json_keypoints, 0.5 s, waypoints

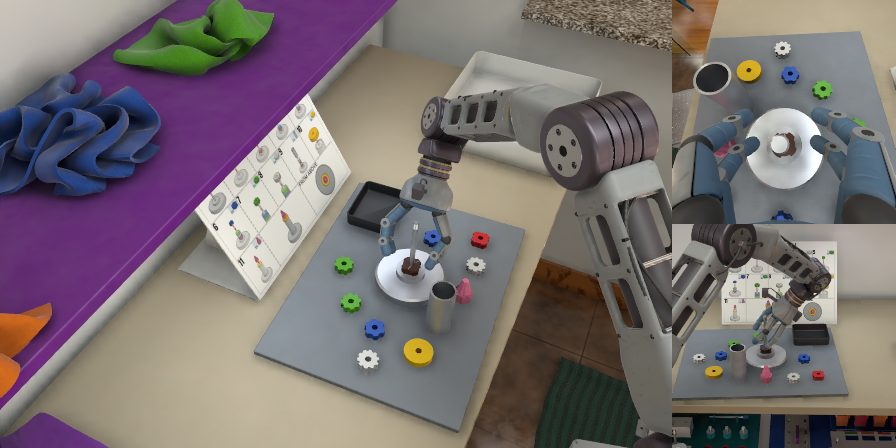R 694 -391 940, 14 60 -79, 97 -24 0, 64, tips 18 -42 147, 18 38 147, -18 39 147, -18 -38 147. Base. Camera 669 422 1821, 14 -69 -71, -98 -19 -1
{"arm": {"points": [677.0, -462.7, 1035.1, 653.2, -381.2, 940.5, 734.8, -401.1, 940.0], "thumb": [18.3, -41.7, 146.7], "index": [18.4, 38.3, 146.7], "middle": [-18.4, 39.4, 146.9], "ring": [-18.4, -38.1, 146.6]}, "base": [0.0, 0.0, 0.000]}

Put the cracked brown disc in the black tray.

{"arm": {"points": [677.0, -462.4, 1008.0, 667.9, -384.8, 912.9, 720.4, -397.7, 912.7], "thumb": [18.3, -24.9, 146.8], "index": [18.4, 22.9, 146.8], "middle": [-18.4, 23.8, 147.0], "ring": [-18.4, -22.4, 146.6]}, "base": [0.1, 0.1, 0.000]}
